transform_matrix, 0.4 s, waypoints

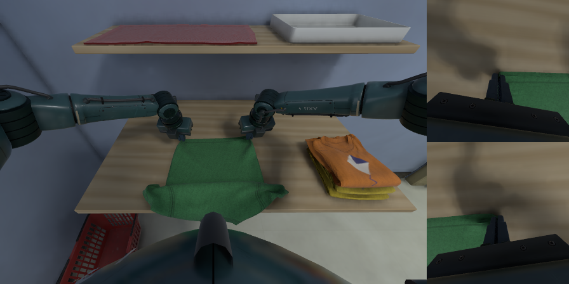R 592 -144 810, 35 4 -94, 15 -99 1, 3. L 588 126 805, 34 -6 -94, -16 -99 0, 4. Base. Head 0 45. Camera 111 0 1259, 71 0 -71, 0 -100 0
right matrix: 0.926 0.149 0.347 0.592 0.143 -0.989 0.042 -0.144 0.350 0.011 -0.937 0.810; gripper: 0.003
left matrix: 0.929 -0.156 0.335 0.588 -0.146 -0.988 -0.055 0.126 0.340 0.003 -0.940 0.805; gripper: 0.004
base: 0.000 0.000 0.000
head: 0.000 0.786

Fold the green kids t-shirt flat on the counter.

right matrix: 0.905 0.149 0.398 0.617 0.140 -0.989 0.051 -0.144 0.401 0.010 -0.916 0.810; gripper: 0.005
left matrix: 0.909 -0.156 0.387 0.612 -0.142 -0.988 -0.063 0.126 0.392 0.003 -0.920 0.805; gripper: 0.000
